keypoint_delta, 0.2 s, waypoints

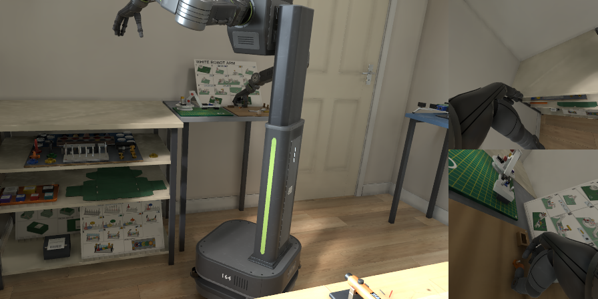R 119 392 2197, 2 99 12, -95 -2 31, 11, tips 14 23 91, 15 55 92, 5 37 62, -8 34 56, -18 32 50. L -344 10 1431, 0 100 0, 87 0 -50, 81, tips 13 10 103, 18 -89 104, 3 -90 105, -11 -90 102, -24 -88 86. Base. Camera 1205, 2 29 96, 100 -6 0

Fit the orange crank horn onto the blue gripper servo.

R508498504486501490495500488t500500500i500500500m500500500r499500500l501501499 L500499503500500499500501499 B500500500
